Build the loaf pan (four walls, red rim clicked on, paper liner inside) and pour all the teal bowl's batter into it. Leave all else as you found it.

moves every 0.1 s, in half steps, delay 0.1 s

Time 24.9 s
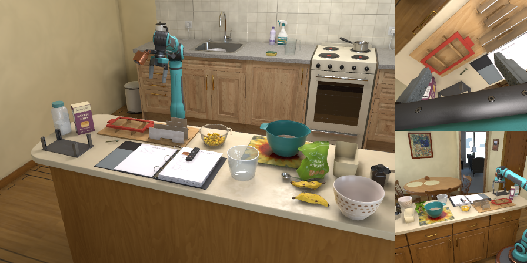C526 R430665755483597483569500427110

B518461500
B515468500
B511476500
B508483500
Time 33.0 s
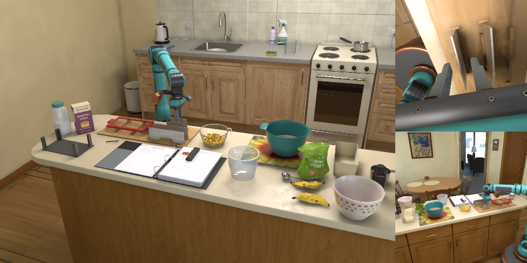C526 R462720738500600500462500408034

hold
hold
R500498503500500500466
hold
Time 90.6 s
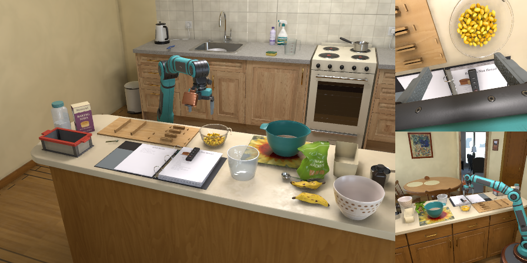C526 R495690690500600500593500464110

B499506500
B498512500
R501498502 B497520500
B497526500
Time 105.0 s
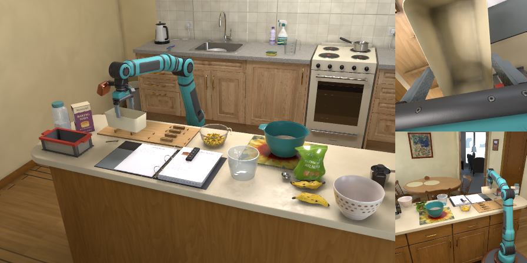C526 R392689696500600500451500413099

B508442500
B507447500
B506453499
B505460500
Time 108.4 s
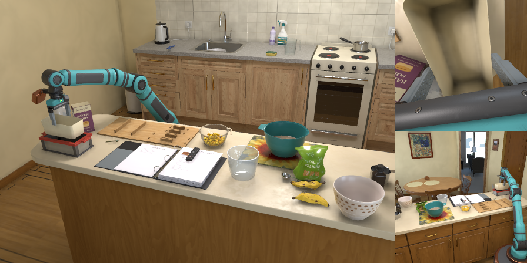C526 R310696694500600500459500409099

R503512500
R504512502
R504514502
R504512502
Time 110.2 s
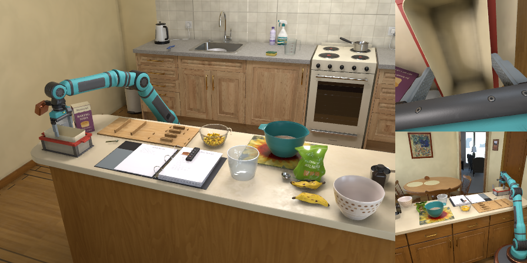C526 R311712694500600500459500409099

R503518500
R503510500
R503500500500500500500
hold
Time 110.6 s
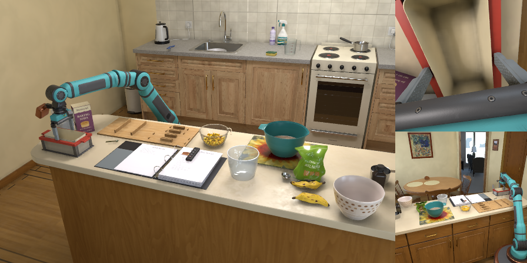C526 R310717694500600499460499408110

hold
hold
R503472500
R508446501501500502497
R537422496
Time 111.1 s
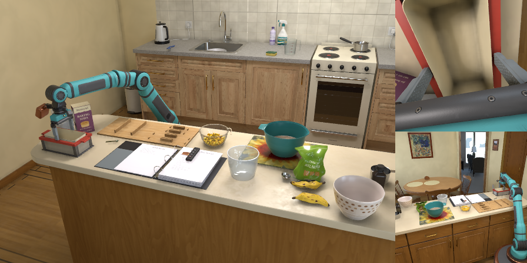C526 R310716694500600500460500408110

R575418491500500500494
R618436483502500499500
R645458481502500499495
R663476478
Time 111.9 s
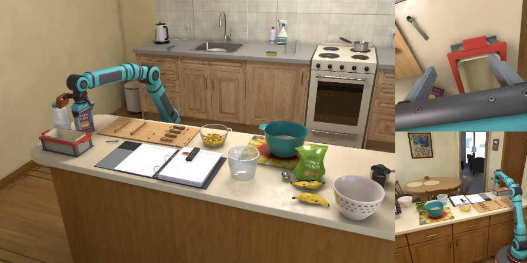C526 R346701689500600501460501408091

R668486477502500499495
R668484477
R668486477500500497495
R666484478
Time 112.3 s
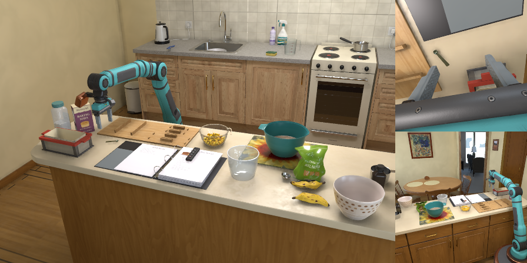C526 R373700685500600502459502409081

R666486478502500496495
R666486478
R668486477503500498494
R668486477
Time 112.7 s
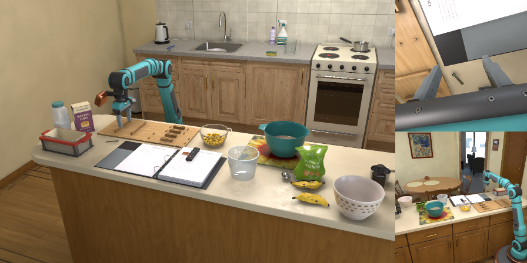C526 R396698682501600503459503409071

R668486477502500499495
R666486478500500497500
R666486478500500497495
R666484478
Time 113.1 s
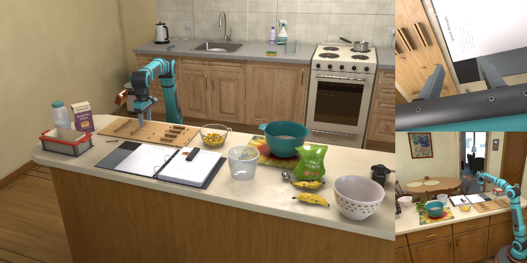C526 R427696677501600504459504409060

R666484478500500497495
R666486478
R666486478503500498495
R665486477
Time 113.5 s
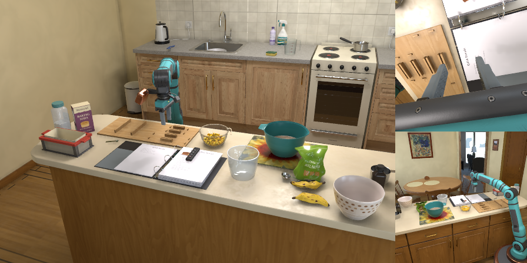C526 R454694673501600505459505409050

R666486476503500498495
R663486478
R655486481
R628488483500502497500
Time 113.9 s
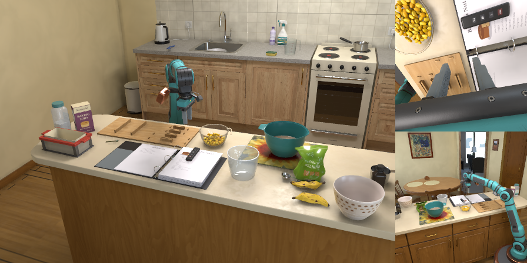C526 R481692669501600506459506409040

R597492488
R554496494
R526496499500500497497
hold
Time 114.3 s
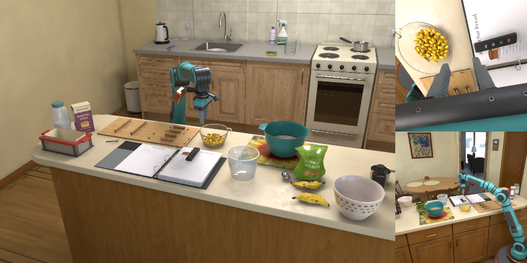C526 R498691667502600507458507409040

hold
hold
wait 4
R495496503
hold
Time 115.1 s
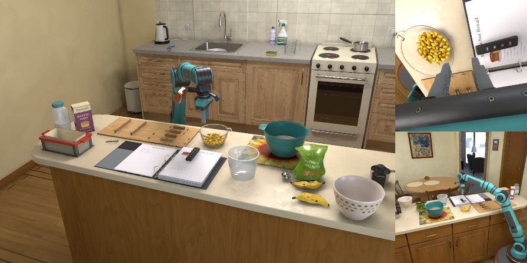C526 R500691667503600507458508409037

hold
hold
hold
B500502500
B499508500
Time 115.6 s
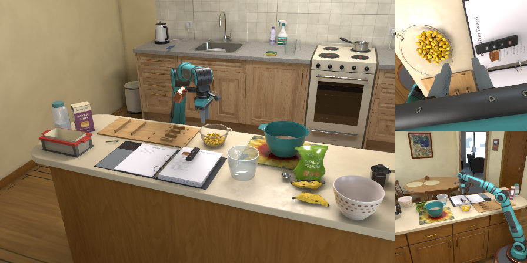C526 R499691667503600507458508409037

B497519500
R502498503 B495531499
B494542499
B493550499
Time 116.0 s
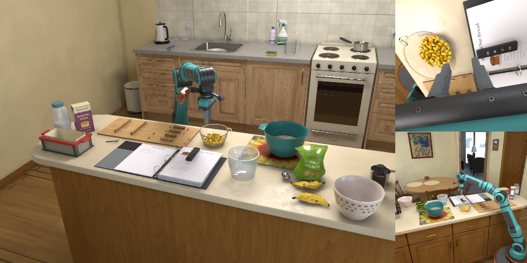C526 R505691665503600507458508409037

B492558499
B490564499
B490570499
B489573499
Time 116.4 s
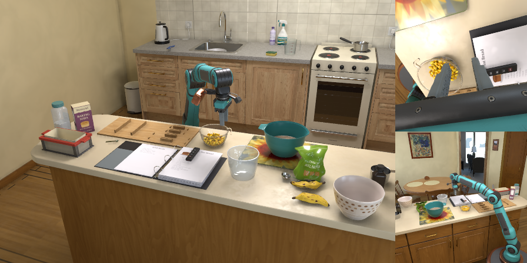C526 R522691658503600507458507410037

B489574499
B489573499
B490570499
B491566499
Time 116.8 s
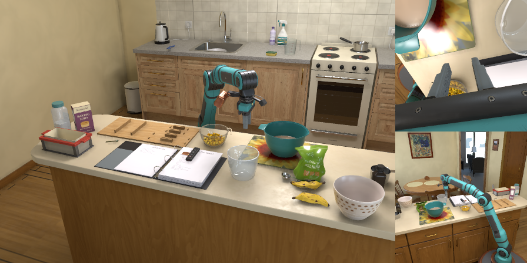C526 R552691646503600507458508410037

B491561499
B492553499
B493544500
B495534500
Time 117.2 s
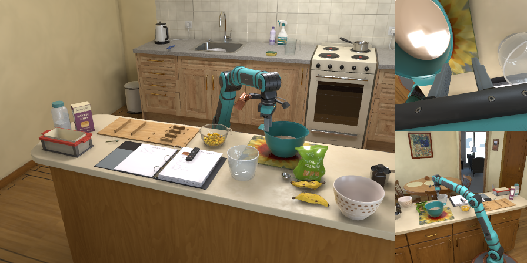C526 R575691636503600507457508410037

B497524500
B499512500
hold
hold
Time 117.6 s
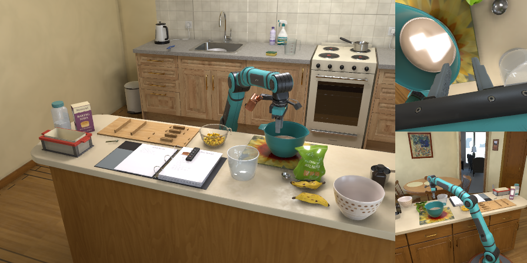C526 R585691632503600507457508410037

hold
hold
hold
hold
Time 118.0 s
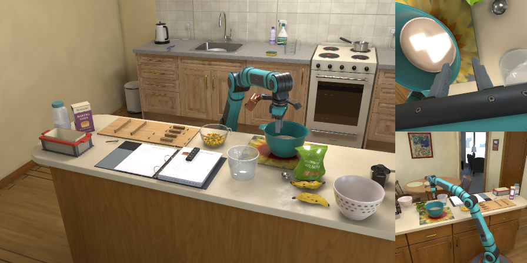C526 R584691633503600507458508410037

R505518507508500497500
R509542509514500492500
R514572512520498491500
R515586514519498489500
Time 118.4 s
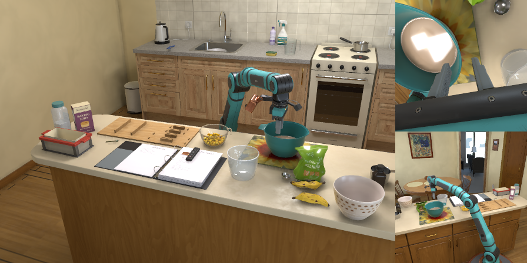C526 R585693633504599510458511410037

R513588518
R509584520507500495500
R507574520
R504562517
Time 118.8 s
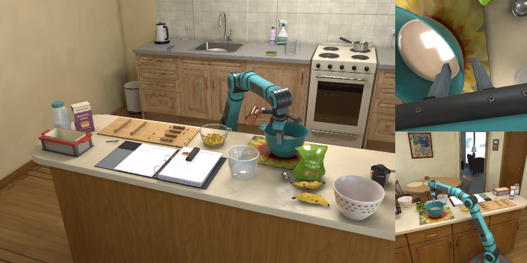C526 R587708635509598518459520411037

R502540510
R502520506
hold
R500498503500500500463
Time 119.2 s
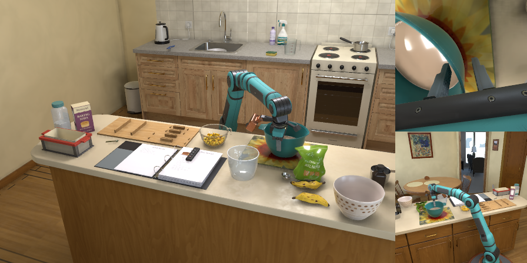C526 R588716637509598519459521411037

hold
hold
hold
hold
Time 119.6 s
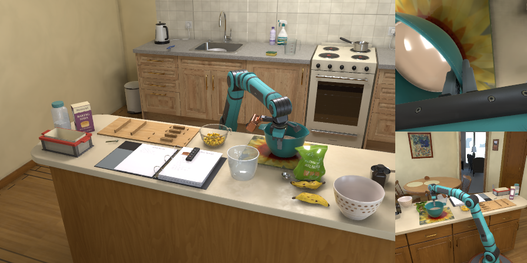C526 R588716637509598519459521411005

hold
hold
R500496503503500500500
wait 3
R500480503
R498460504
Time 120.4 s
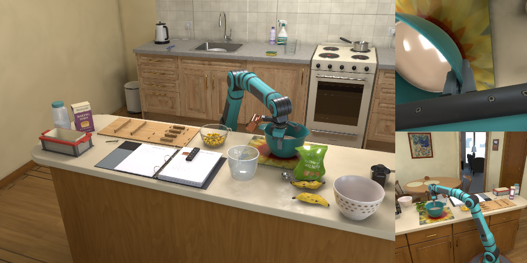C526 R588716637509598518459520411005

R492432506
R480408509
R448400512505498497500
R414414514
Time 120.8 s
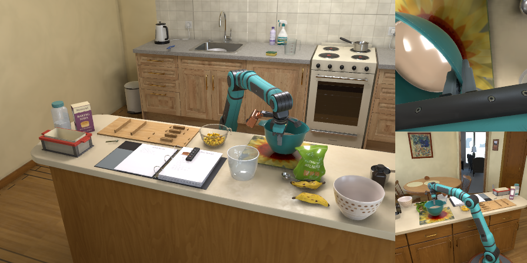C526 R587709637507598517459519411005

R385436520503496498500
R371456525503496498500
R366468526505496497500
R365474527505496497500
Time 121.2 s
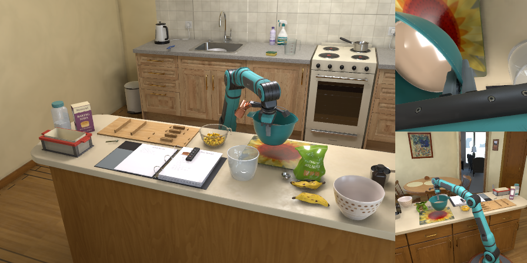C526 R574699638507598517461518410005

R364476525
R362476526505496497500
R362478526
R364480525506496498500
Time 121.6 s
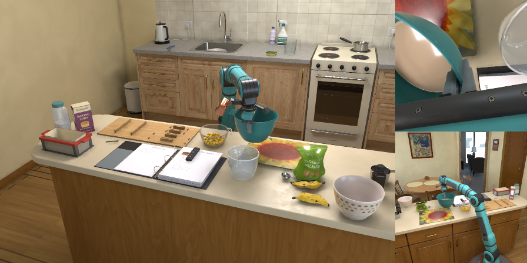C526 R549696642506598517464518409005

R364482525506496498500
R364482525506496498500
R364484525505496497500
R365484524505496497500
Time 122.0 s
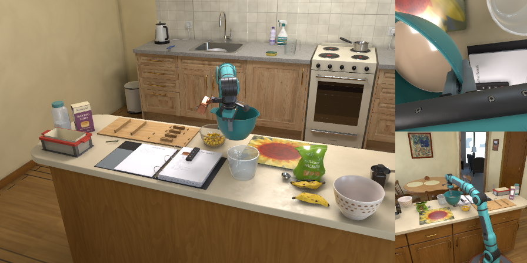C526 R530694645506598517467518408005

R377486523
R393488522506498498500
R417490517
R439490514506498498500
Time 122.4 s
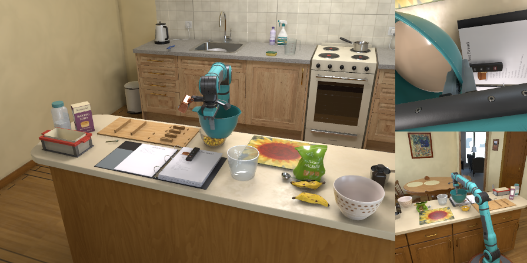C526 R508693648506598517469518407005

R465490510
hold
R495492503
hold
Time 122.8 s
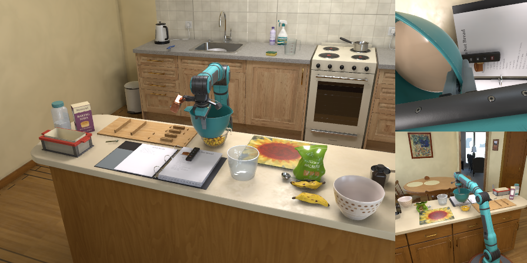C526 R499693650505598517470518406005

R498492504508500497500
hold
R501490504509500496500
R501490504
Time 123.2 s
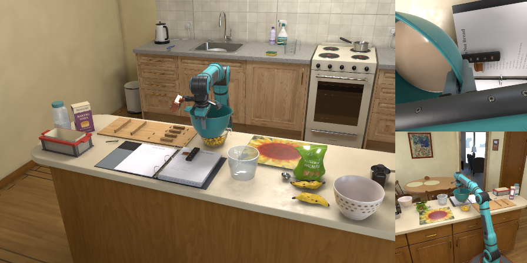C526 R498693650506598518470519406005

hold
hold
B500498500
R501492504508500497500 B501493500
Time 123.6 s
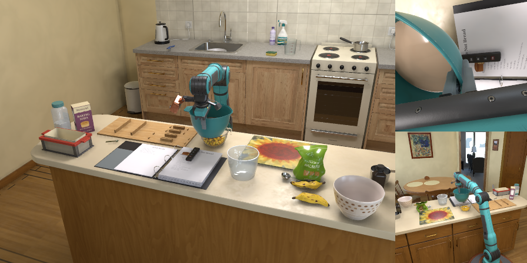C526 R498693650506598519470520407005

R499492506 B502485500
B504476500
B505468500
R499490506506500498500 B507460500
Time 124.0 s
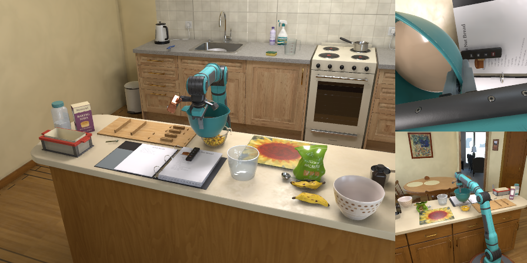C526 R494693652506598520470521407005

B507453500
B509447499
B509441499
B510436499
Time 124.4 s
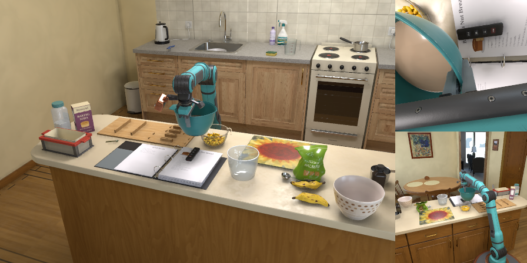C526 R477693658506598520470521407005

B511431500
B512427499
B512424499
B512423499
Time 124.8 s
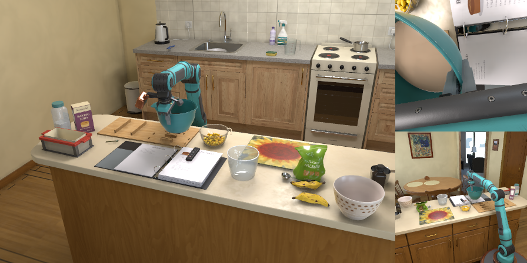C526 R452693668506598520470521407005

B512422500
B512422499
B512423499
B512426499
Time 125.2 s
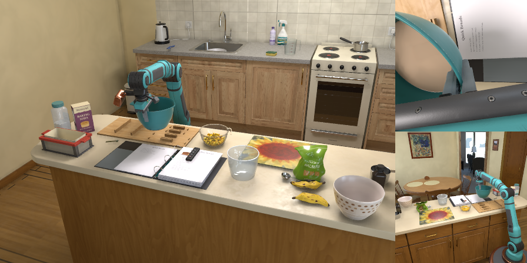C526 R422693679506598520470521407005

B511429500
B511432499
B510436499
B509442499
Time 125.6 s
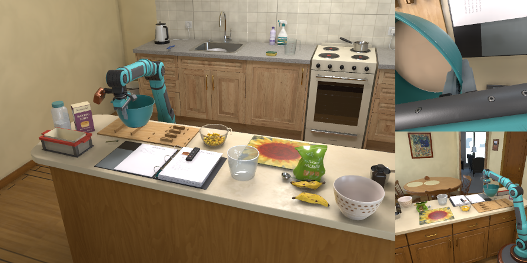C526 R398693688506598520470521407005

B508449500
B507456500
B506463500
B505470499
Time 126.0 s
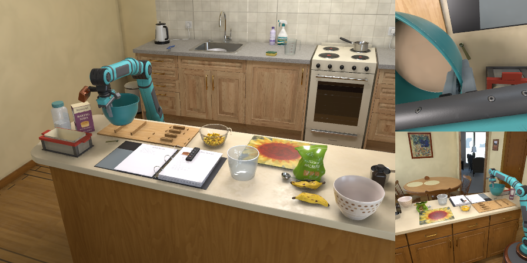C526 R374693698507598520470521407005

B504478500
B502487500
hold
hold
